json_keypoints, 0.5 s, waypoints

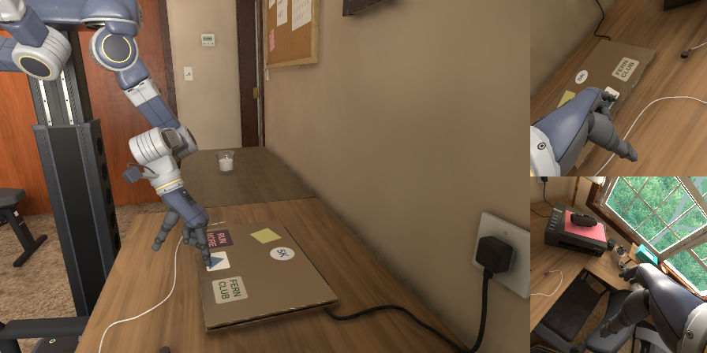R 490 77 466, 0 0 -100, 100 0 0, 96, tips 15 -12 123, 21 106 124, 4 106 125, -13 107 122, -28 104 102. L 376 350 44, 5 -24 -97, -41 -89 21, 73, tips 15 12 123, 15 -108 123, 6 -44 74, -10 -40 66, -22 -39 60. Camera 1009 409 403, -94 19 -30, 20 98 -2
{"right": {"points": [490.6, 77.4, 585.7, 432.4, 77.1, 465.8, 548.4, 77.0, 465.6], "thumb": [14.9, -12.0, 123.1], "index": [21.1, 105.6, 124.2], "middle": [3.9, 106.3, 125.3], "ring": [-12.6, 106.7, 121.6], "little": [-28.1, 104.3, 102.2]}, "left": {"points": [370.9, 378.9, 160.4, 357.2, 308.0, 53.7, 395.4, 391.1, 34.5], "thumb": [15.3, 12.4, 122.9], "index": [14.8, -108.1, 122.7], "middle": [6.0, -43.9, 74.3], "ring": [-10.0, -39.8, 66.1], "little": [-21.5, -39.0, 60.0]}}

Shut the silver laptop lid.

{"right": {"points": [490.6, 77.4, 585.6, 432.6, 77.2, 465.6, 548.6, 77.1, 465.5]}, "left": {"points": [370.9, 378.6, 157.7, 357.3, 307.9, 51.0, 395.3, 390.6, 31.9], "thumb": [15.2, 12.4, 123.1], "index": [15.6, -105.4, 123.3], "middle": [6.0, -43.9, 73.7], "ring": [-10.0, -39.7, 66.0], "little": [-20.8, -39.0, 59.8]}}
